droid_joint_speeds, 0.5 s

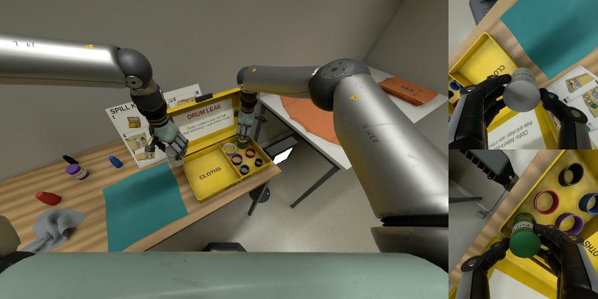R joints 100 3 -129 54 -63 30 -20, 673 -100 96, 0 0 -100, -96 27 0, 45, tips 0 -30 144, 23 25 146, 0 34 147, -23 26 146. L joints 123 38 -121 117 -70 18 60, 476 198 202, -1 0 -100, 26 97 -1, 53, tips 0 34 145, 23 -28 146, 0 -37 147, -23 -30 146. Torso joints 785. Base. Head 0 52. Camera 132 1 654, 61 0 -79, 0 -100 0

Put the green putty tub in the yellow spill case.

[0.00, 0.03, 0.02, 0.06, 0.01, -0.04, 0.02, 0.76, 0.000, -0.002, 0.002, 0.000, 0.000, 0.000, 0.000, 0.000, 0.000, 0.000, 0.000, 0.000, 0.00, 0.00, 0.00, 0.00, 0.00, 0.00, 0.00, 0.70, 0.000, 0.000, 0.000, 0.000, 0.000, 0.000, 0.000, 0.000, 0.000, 0.000, 0.000, 0.000, 0.000, 0.000, 0.000, 0.000, 0.00, 0.00]
